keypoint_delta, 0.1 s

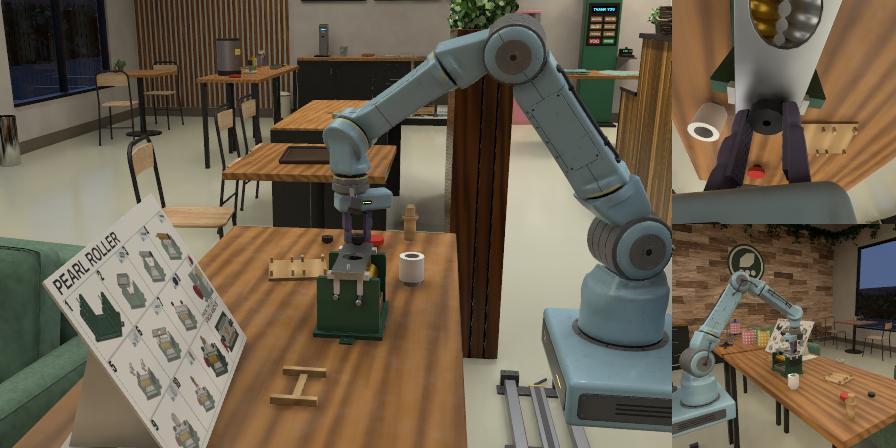R 26 402 1325, 0 100 1, -96 1 -29, 27. Base. Camera 547, 0 27 96, 100 0 0

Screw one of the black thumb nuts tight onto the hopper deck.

R498501507478500483529500517
